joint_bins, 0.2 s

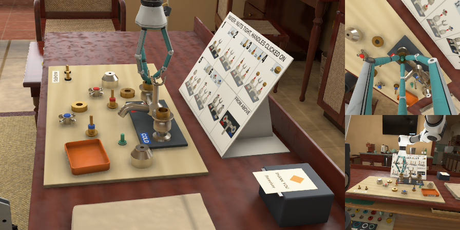R joints 68 30 -71 56 -110 85 -77, 663 -199 122, 0 0 -100, 17 -98 0, 21, tips 0 -17 199, 14 8 199, -15 8 199. Torso joints 436. Base. Camera 297 -1375 626, 31 83 -45, 94 -33 6

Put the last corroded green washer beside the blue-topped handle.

127 127 127 126 128 126 127 30 128 128 128 128 128 128 128 128 128 128 128 128 128
